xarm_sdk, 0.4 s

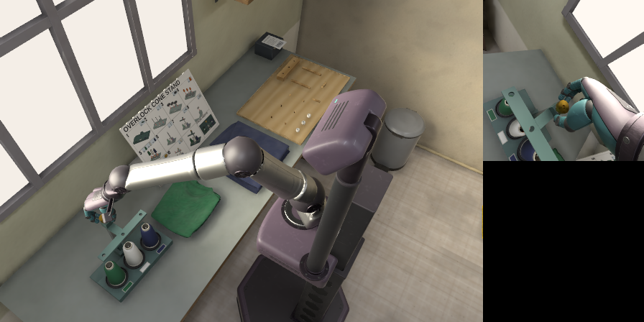R 567 390 261, -2 -2 -100, 88 47 -3, 33, tips 15 22 124, 24 70 125, 6 71 125, -10 41 60, -22 40 55. Base. Camera -122 676 1363, 32 -51 -79, -84 -54 1
arm.set_servo_cartesian([567.0, 389.8, 261.4, -178.2, 0.4, 117.9])
arm.set_gripper_position(293)
arm.move_thumb(15.0, 22.5, 124.5)
arm.move_index(24.1, 70.4, 125.3)
arm.move_middle(6.0, 70.8, 125.1)
arm.move_ring(-9.6, 40.8, 59.9)
arm.move_little(-21.8, 39.9, 54.7)
base.move(0.0, 0.0, 0.0)

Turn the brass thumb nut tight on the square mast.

arm.set_servo_cartesian([567.5, 390.1, 265.5, -179.0, 0.1, 170.8])
arm.set_gripper_position(303)
arm.move_thumb(14.9, 22.3, 124.5)
arm.move_index(24.1, 71.4, 125.3)
arm.move_middle(6.0, 71.2, 125.2)
arm.move_ring(-10.1, 40.9, 65.1)
arm.move_little(-21.3, 38.8, 58.7)
base.move(-0.1, 0.0, 0.0)
